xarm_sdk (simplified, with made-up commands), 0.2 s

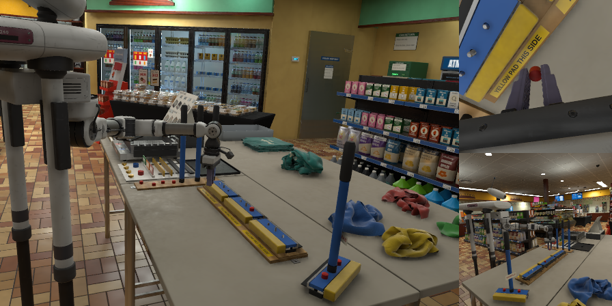R 779 -69 93, -1 1 -100, -89 -46 1, 17. Base. Camera -286 -1088 583, 73 64 -24, 66 -74 6
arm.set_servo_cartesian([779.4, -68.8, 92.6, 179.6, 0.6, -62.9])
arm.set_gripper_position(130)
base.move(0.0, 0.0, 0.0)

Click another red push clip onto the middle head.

arm.set_servo_cartesian([788.2, -125.6, 92.7, 179.8, 0.1, -55.9])
arm.set_gripper_position(0)
base.move(0.1, -0.3, 0.0)
